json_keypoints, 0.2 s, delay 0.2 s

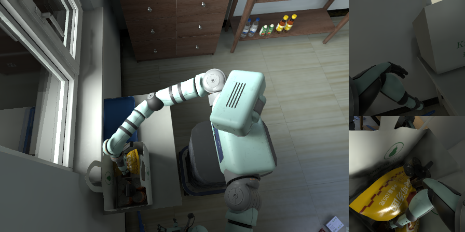R 537 2 131, -1 -24 -97, -3 97 -24, 67, tips 13 -6 104, 17 72 105, 4 75 106. L 356 318 66, 29 -41 -87, -95 -24 -21, 72, tips 13 3 105, 18 -82 106, 3 -81 105. Base. Camera 302 219 1277, -4 -37 -93, -99 12 0
{"right": {"points": [538.5, 31.5, 247.2, 538.5, -39.8, 141.4, 535.8, 44.3, 120.3], "thumb": [12.8, -5.8, 104.2], "index": [17.2, 72.3, 105.4], "middle": [3.6, 75.0, 105.7]}, "left": {"points": [321.2, 367.3, 170.2, 312.1, 307.5, 56.8, 399.6, 329.3, 75.7], "thumb": [13.1, 3.1, 104.7], "index": [17.7, -81.6, 105.7], "middle": [3.5, -81.4, 105.4]}, "base": [0.0, 0.0, 0.000]}

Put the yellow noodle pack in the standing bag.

{"right": {"points": [539.2, 31.7, 229.3, 539.7, -37.9, 123.1, 537.3, 42.7, 102.8], "thumb": [12.4, -2.8, 104.8], "index": [17.3, 70.2, 105.5], "middle": [3.4, 73.2, 105.6]}, "left": {"points": [321.1, 367.2, 170.3, 311.9, 307.4, 56.9, 399.6, 329.2, 75.8], "thumb": [13.1, 3.6, 104.7], "index": [17.6, -81.1, 105.5], "middle": [3.5, -81.5, 105.4]}}
